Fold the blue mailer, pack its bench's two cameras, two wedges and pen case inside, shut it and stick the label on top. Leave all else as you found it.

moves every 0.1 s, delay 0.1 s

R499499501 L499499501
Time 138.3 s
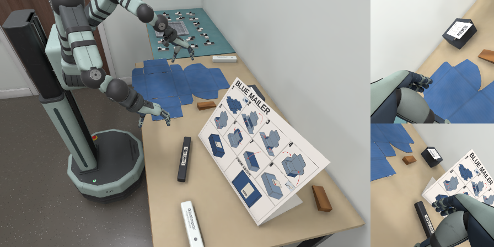C545 R478640396500600501596500529081t513490603i518589604m503590605r489590602e422545422 L502632497500600500404500472081t513510603i518411604m503411605r489410602e427568530

R499497501 L499497501
R499492500e501493499 L498492501e501493499
R498484500e502485498 L498485500e501485499
R498478501e501480499 L498478500e501480499
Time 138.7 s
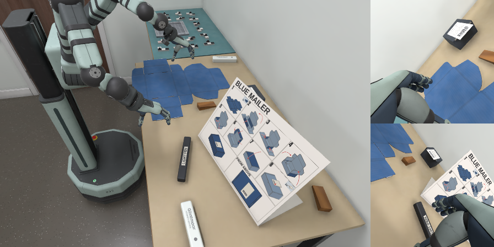C545 R478637396500600501596500529081t513490603i518589604m503590605r489590602e421544422 L502630497500600500404500472081t513510603i518411604m503411605r489410602e427567530

R498474501e499478502 L498474501e499479498
R499474501e499479502 L499474501e499479498
R499477501e501480500 L499478501e500481498
R499480501e502481499 L499480501e501481499
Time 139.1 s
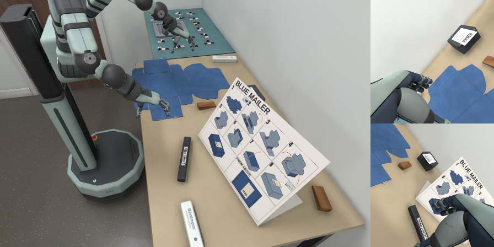C545 R478626396500600501596500529081t513490603i518589604m503590605r489590602e421534423 L502619497500600500404500472081t513510603i518411604m503411605r489410602e427558530

R499479500e501480499 L499479501e501481499
R499480500e502480498 L498479501e501481499
R498479501e502480499 L498479500e501481499
R498479501e502480499 L498479500e501481499
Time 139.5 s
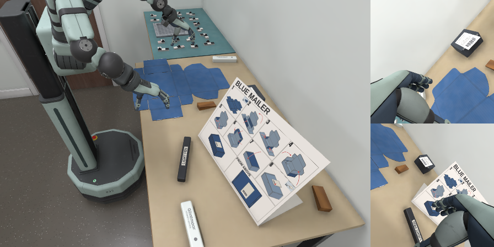C545 R478618396500600501596500529081t513490603i518589604m503590605r489590602e421525423 L502610497500600500404500472081t513510603i518411604m503411605r489410602e427549530

R499480501e502480499 L499480501e501481499
R499484501e504482497 L499485501e502482500
R498490501e504488497 L498491501e502489500
hold
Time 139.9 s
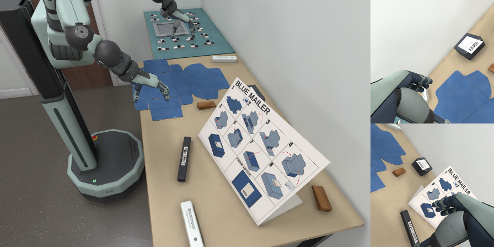C545 R478610396500600501596500529081t513490603i518589604m503590605r489590602e422515422 L502602497500600500404500472081t513510603i518411604m503411605r489410602e427539530

R499499500 L499499501
hold
hold
hold
R512506517499498500500e525505514 L493509517
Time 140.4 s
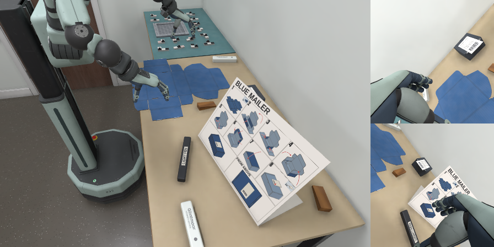C545 R478610396500600501596500529081t513490603i518589604m503590605r489590602e422515422 L503602497500600500404500472081t513510603i518411604m503411605r489410602e427539530

R526514533499495501500e546512529 L488519533499500501500
R532518541498494503500e543515529 L488524541499500503500
R532518541498494502500e531514523 L489523540499500503500
R529517537499494501500e525514520 L486521537499500502500
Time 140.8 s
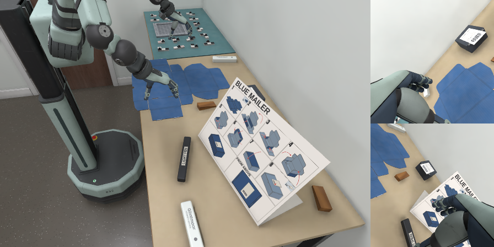C545 R489617410497600499593503536081t513490603i518589604m503590605r489590602e438521434 L499611510497600499404497472081t513510603i518411604m503411605r489410602e428539547

R528517535499495501500 L484521536500500502500
R528517536499495502500e520515517 L485521536500500502500
R530517538499494502500e519515515 L487522538499500503500
R531517538499494501500 L488523538499500503500
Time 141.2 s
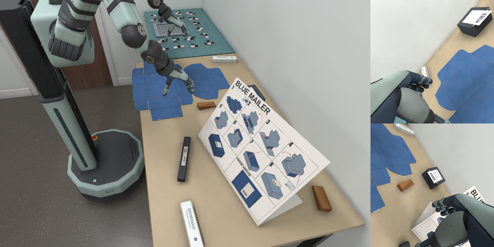C545 R500624423495600497590506542081t513490603i518589604m503590605r489590602e445525440 L493619524495600499404495472081t513510603i518411604m503411605r489410602e426540558

R530517538499494501500 L488523539499499503500
R529517538498494501500 L487522538
R529517538498495501500 L486521537499500502500
R529517538499495502500 L486522537499500502500
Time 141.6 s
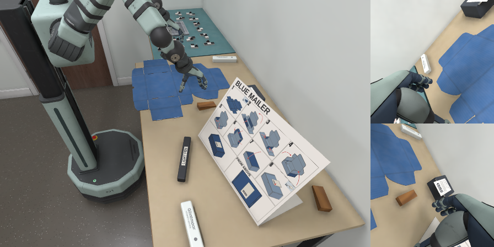C545 R514632440492600495586509550081t513490603i518589604m503590605r489590602e453534448 L488630541491600497405490471081t513510603i518411604m503411605r489410602e423544572

R529517537499494502500 L487522537499500502500
R529518537499494501500 L487522537
R527517535499495501500 L488521534500500501500e489517525
R516509521 L492512521500500501500
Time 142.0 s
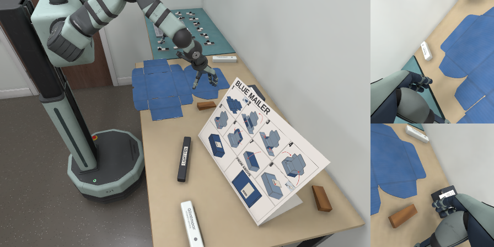C545 R527640457490599492581513557081t513490603i518589604m503590605r489590602e461545453 L483639557488599496405487472081t513510603i518411604m503411605r489410602e418550585

R504502506500499500500 L496503507
R499498499
hold
hold
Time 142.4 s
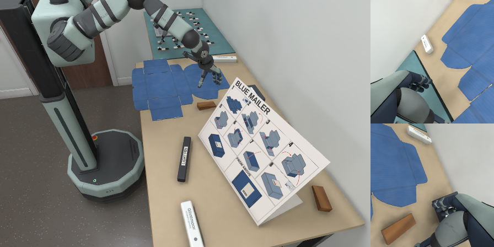C545 R532642462489599492579514559081t513490603i518589604m503590605r489590602e464549454 L481643563487599496405486472081t513510603i518411604m503411605r489410602e416553589

hold
Re502506506
Re502511515
Re501515520
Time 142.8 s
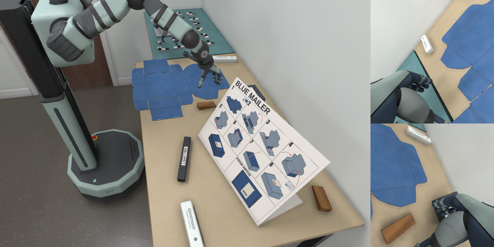C545 R532642462489599492579514559081t513490603i518589604m503590605r489590602e464550456 L481643563487599496405486472081t513510603i518411604m503411605r489410602e416552589

R499499500500500499500e502518520
R499499500e502519518
R499499501e502520516
Re502521514
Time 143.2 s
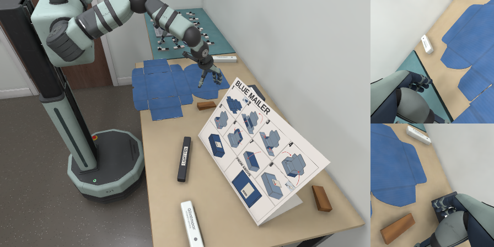C545 R532642462489599492580513559081t513490603i518589604m503590605r489590602e464558466 L481643563487599496405486472081t513510603i518411604m503411605r489410602e416552589

R499499500e502522513
Re502523511
Re502523509
Re502523507
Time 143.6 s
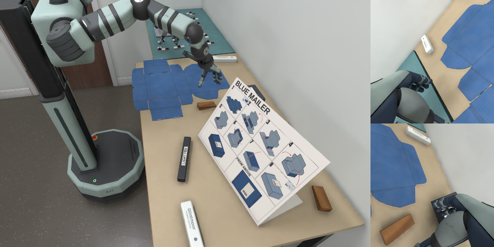C545 R532642462489599492580514559081t513490603i518589604m503590605r489590602e464565471 L481643563487599496405486472081t513510603i518411604m503411605r489410602e416552589

R499499501e502523506
Re501524505
Re502523502
R498500500500499500500
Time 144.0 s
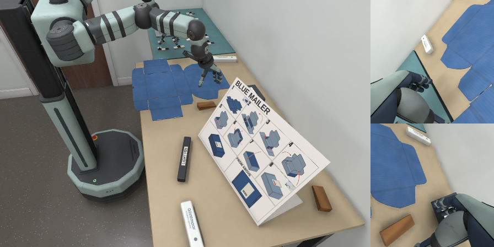C545 R532642462489599492580514559081t513490603i518589604m503590605r489590602e464575474 L481643563487599496405486472081t513510603i518411604m503411605r489410602e416552589

hold
hold
hold
B498503497
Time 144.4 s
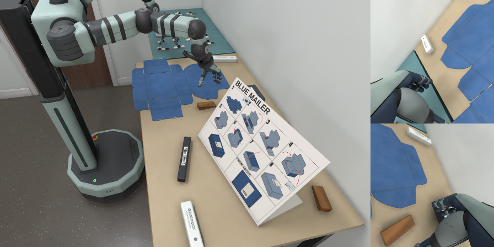C545 R532642462489599492579514560081t513490603i518589604m503590605r489590602e465578475 L481643563487599496405486472081t513510603i518411604m503411605r489410602e416552589

B493512487
B487525475
B481537463
B476546455
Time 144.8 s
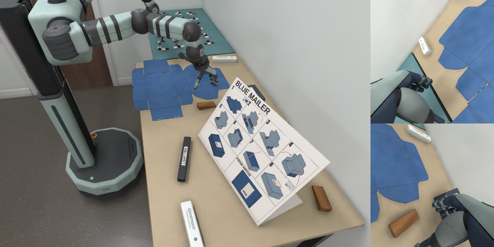C545 R525643458488599493582514555081t513490603i518589604m503590605r489590602e460578475 L480643561486599497404486477081t513510603i518411604m503411605r489410602e415552591

B474551451
B475551451
B477547454
B480539461
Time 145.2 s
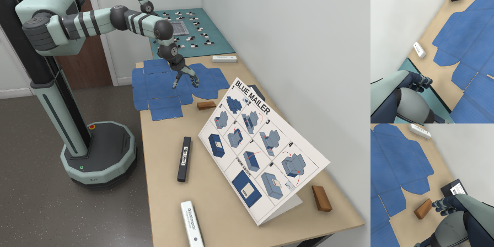C545 R502642455488599494590514542081t513490603i518589604m503590605r489590602e442578480 L472643564487599498401487491081t513510603i518411604m503411605r489410602e414552601

B485528471
B492515484
hold
hold
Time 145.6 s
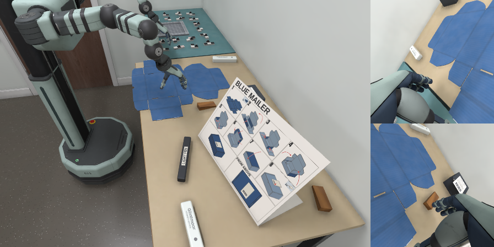C545 R492642454488599494592514536081t513490603i518589604m503590605r489590602e431578484 L470643565486599499401486499081t513510603i518411604m503411605r489410602e415552607

hold
hold
hold
hold
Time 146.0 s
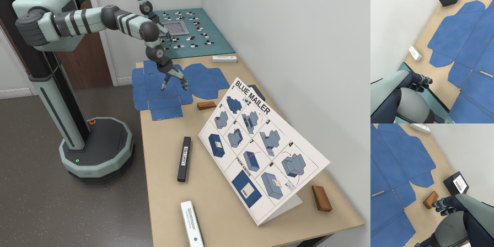C545 R493643453487599495592514536081t513490603i518589604m503590605r489590602e431578484 L471643564486599500401486498081t513510603i518411604m503411605r489410602e415552607

hold
hold
hold
hold
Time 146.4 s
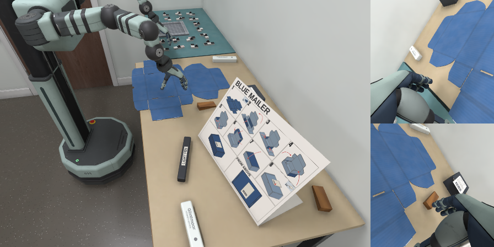C545 R492642453487599495592514536081t513490603i518589604m503590605r489590602e431578484 L471643564486599500401486498081t513510603i518411604m503411605r489410602e415552607

R500515500e502505496 L500515502
R502531500e502507494 L501530503
R504537500e503510492 L502536503
R505536499 L503536504500499500500
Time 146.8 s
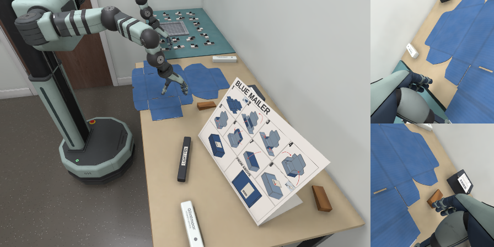C545 R493651454487599495592514536081t513490603i518589604m503590605r489590602e431580483 L471651565486599500401486498081t513510603i518411604m503411605r489410602e417556607

R503536499 L501536504
R502536500500499500500 L500535503
R500536500 L499535502
R498534500 L498533500
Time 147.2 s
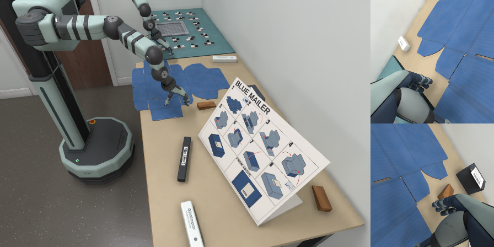C545 R495668453487599495592514536081t513490603i518589604m503590605r489590602e432587479 L472668566486599499401486497081t513510603i518411604m503411605r489410602e421566605

R498521500 L498520500
hold
L497508501
hold
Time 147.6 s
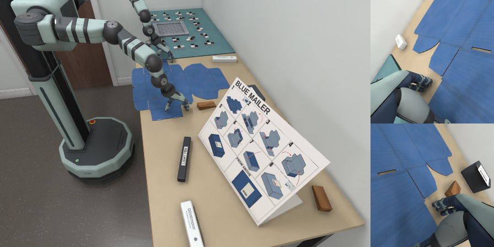C545 R495674453489599495592512536081t513490603i518589604m503591604r489590602e432592478 L472673566489599499401489497081t513510603i518411604m503410604r489410602e423572604

R497505500 L497507500m500500502
R488504502m500499502 L488504495
R478502503m500498502 L479502490
R471501501 L473502489
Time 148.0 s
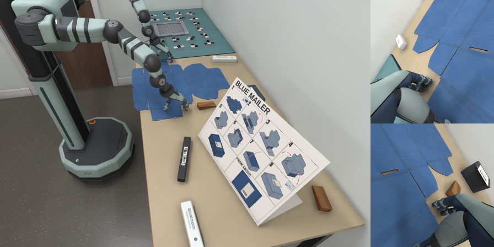C545 R493674454490599495592512536081t513490603i518589604m501596604r489590602e432592480 L470673565489599500401489497081t513510603i518411604m501404604r489410602e423571604

R468501497m502491503 L469501491m503509503e499500502
R469502494m502490503 L467502493m503511503e499502503
R470502494500500502500m502490502e499496503 L468502493m502511503e500501501
R470502494m501491502e500491501 L469502494m501511503
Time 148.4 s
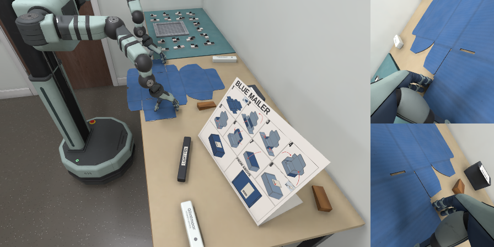C545 R481673452489599494592512536081t513490603i518590604m503593605r489590602e430590487 L459673561489599499401489497081t513510603i518410604m504405605r489410602e423570604

R472503494m501491502e501492500 L471503494m500511502
R481503497i500499500e500495498 L481503497
Rm500492501e500499498 L491503499m500511502
R496503499 Li500501500
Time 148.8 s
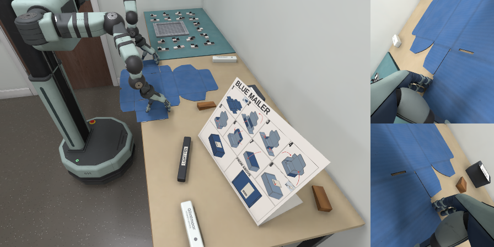C545 R472673451489599495592512536081t513490603i518589604m504589606r489590602e430586487 L450673560488599499401488497081t513511603i518411604m504411606r489410602e423570604

Lm500507501
R497499499 L496500500
R500482498e502481495 L498483502
R503462497500500502500e501461491 L501463503
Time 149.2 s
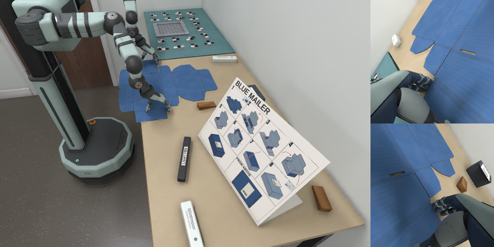C545 R473671451488599495592513536081t513490603i518589604m504584606r489590602e431583486 L450670560487599499401487498081t513510603i518412604m504417606r489410602e422568605

R501449498m500503499e497449491 L501451502i500499500m500497499
R498448499m500506499e493448490 L499450501m499494499
R497450499e488449491 L498450500m499493499
R497454499e486454491 L498454499
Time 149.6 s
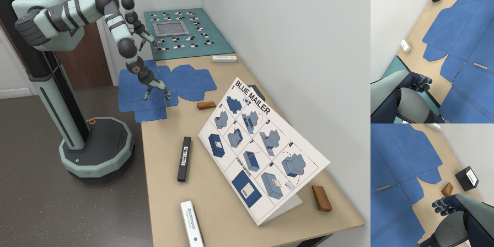C545 R473652450488599495592514536081t513489603i518589604m504588606r489590602e429566484 L450651561486599499401486498081t513511603i518410604m503413606r489410602e416556607

R498472499e490472494 L498472500
R499491500 L499491500
R500500500
R500500500
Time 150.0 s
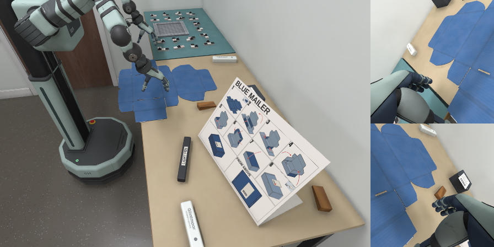C545 R473642450487599495592514537081t513489603i518589604m504589605r489590602e425553481 L450641561486599499401486497081t513511603i518411604m503410605r489410602e411548609

R499502500 L499502500
R501515500 L501515501
R504529500 L505529502
R506536500500501500500 L508536503
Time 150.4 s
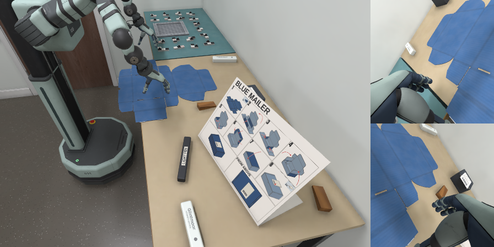C545 R474648450487599495592514537081t513489603i518589604m504589605r489590602e427557480 L451648561486599499401486498081t513511603i518411604m503410605r489410602e414552608

R506537501 L507537503
R504536501 L505536503
R503536501 L504536502500501499500e512529498
R501536501 L501536500e511530497
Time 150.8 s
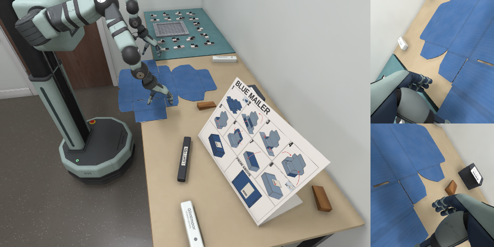C545 R476665451487599495592514536081t513489603i518589604m504589605r489590602e431567477 L455665562486599500401486498081t513511603i518411604m503410605r489410602e420564607

R499534501 L499534499e510528495
R498520500 L499520500e506517496
R498506500 L498506500e502506499
Le501505500
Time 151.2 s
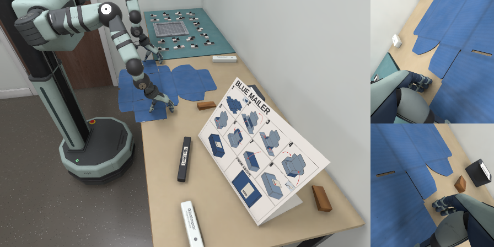C545 R476673451488599495593513536081t513489603i518589604m504590605r489590602e432573476 L455673562488599500401488498081t513511603i518411604m503410605r489410602e422570606

hold
R498503500m500499501 Lm501502501
R492502500 L491503498
R484502500 L482501495
